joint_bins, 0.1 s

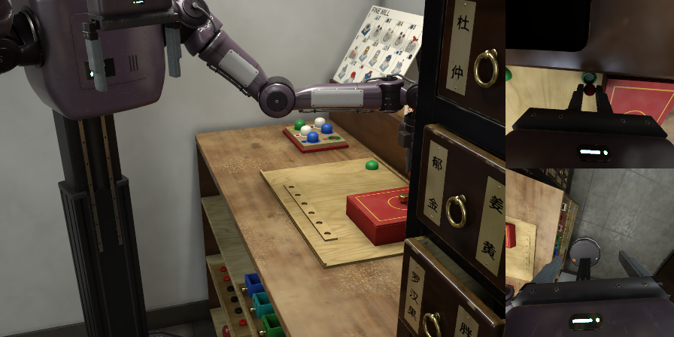R joints 148 9 -137 78 -77 62 140, 523 -124 1341, 0 0 -100, 0 -100 0, 110. L joints 33 31 41 50 -20 -94 37, 475 647 944, 0 -1 -100, 92 -40 0, 23. Torso joints 851. Base. Camera 1257 -474 1521, -73 56 -39, 61 79 -4

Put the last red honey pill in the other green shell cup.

128 128 128 128 128 128 128 255 128 129 126 126 128 129 127 47 128 128 128 128
